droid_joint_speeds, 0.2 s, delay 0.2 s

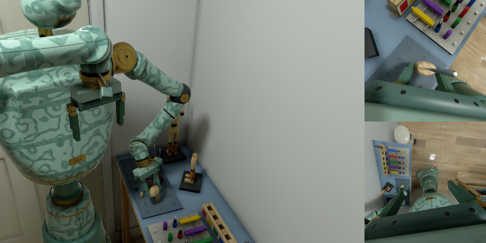R joints 123 17 -93 101 -94 109 -132, 348 -18 645, 0 1 -100, 0 -100 -1, 110. L joints 26 57 -118 106 -11 -70 -31, 153 320 92, 48 4 -87, 10 -100 1, 54. Torso joints 515. Base. Camera 965 -336 1080, -61 60 -51, 67 74 7

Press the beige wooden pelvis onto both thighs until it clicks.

[0.00, 0.00, 0.00, 0.00, 0.00, 0.00, 0.00, 0.00, 0.06, 0.67, 0.07, 0.31, -0.05, 0.26, 0.19, 0.60, 0.000, 0.000, 0.000, 0.00]
